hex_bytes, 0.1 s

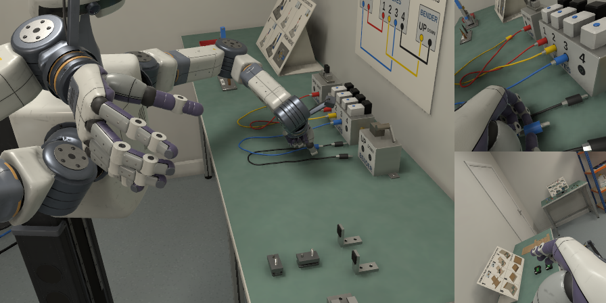R -66 231 451, 92 35 -18, -17 -7 -98, 96, tips 15 -12 123, 21 106 124, 4 106 125, -13 107 122, -28 104 102. L 191 724 1224, 36 93 4, 12 0 -99, 2, tips 17 -33 105, 20 -57 107, 6 -43 72, -10 -40 64, -21 -39 58. Base. Camera 734, -4 50 86, 100 7 0

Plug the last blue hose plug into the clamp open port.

80080080080080080000080080080080080080080080080080080080080080080084077A76C7E38087D7FFF7F083D82C7F07D182E8007FF7E38018007EB8007F37EA800800800
